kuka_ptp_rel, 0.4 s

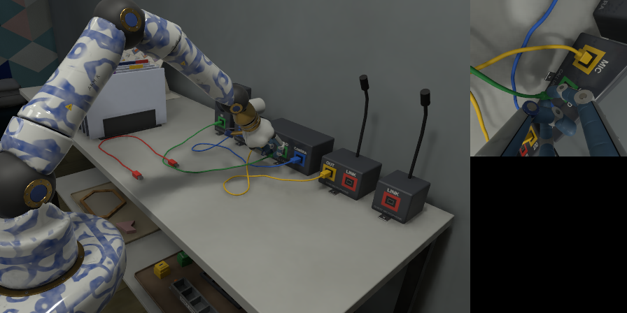R joints -20 40 -22 94 49 11 -35, 721 39 54, 64 0 -77, 77 -3 64, 17, tips 0 28 102, 10 0 143, -11 1 143. Torso joints 438. Base. Camera -18 -616 513, 60 67 -44, 75 -65 4

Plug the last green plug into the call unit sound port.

PTP_REL {A1 -4.30, A2 3.38, A3 -5.24, A4 -4.18, A5 -1.35, A6 3.19, A7 4.99}
GRIP(17.0)
